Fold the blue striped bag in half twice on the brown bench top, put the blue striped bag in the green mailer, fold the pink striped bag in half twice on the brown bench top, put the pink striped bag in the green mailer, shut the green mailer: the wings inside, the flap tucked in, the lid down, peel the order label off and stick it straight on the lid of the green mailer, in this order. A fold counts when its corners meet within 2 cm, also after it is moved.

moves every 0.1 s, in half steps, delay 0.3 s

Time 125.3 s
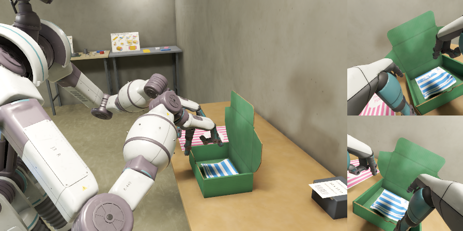C520 R525626496511598515597486519078t521491653i522624654m508554593e457609378 L519626538515598488402513485078t521509653i521375654m509446593e405619614

R521510513486438503500 L537510506495500509500
R521512515486434503500 L538512508496500510500
R521512515486432503500 L538510508496500510500
R519514516488432503500 L530510505497500508500
R516516517494432502500 L518512501
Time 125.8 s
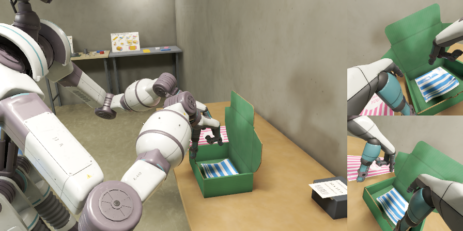C520 R529628498504600507582492557078t521491653i522624654m508554593e463599374 L526628539509598485401507485078t521509653i521375654m509446593e410618612

R513520516499432503500 L507512497
R511522515501430502500 L503510497
R509522516500430500500 L500510496
R509524516500432500500 L500512496
R511540515501444502500 L501518497
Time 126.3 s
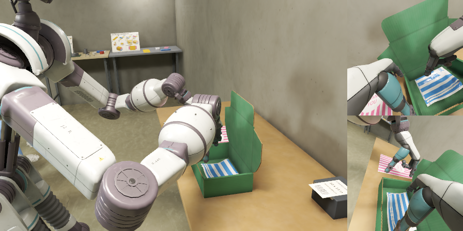C520 R533633502501600501536499593078t521491653i522624654m508554593e472590376 L531631540504599483401501485078t521509653i521375654m509446593e415617610

R511562511501458502500 L500522500
R507570506500476500500 L500522500
R503556501500488500500 L499518498
R502532499
hold
